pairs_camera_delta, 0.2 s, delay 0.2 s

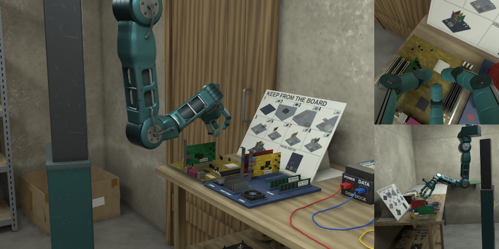R 114 12 1709, 35 59 73, 59 47 -66, 16, tips 0 -16 153, 14 8 152, -14 8 153. Base. Camera 522, 0 -98 -21

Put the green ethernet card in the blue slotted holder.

position x=-54 y=-17 z=+31 rotation rx=+8.8 ry=-1.3 rz=-0.6 grip=+1 index index_x=+0 index_y=+0 index_z=+0 middle middle_x=-1 middle_y=+0 middle_z=+0 | base forward=+0 left=+0 turn_left=+0.0
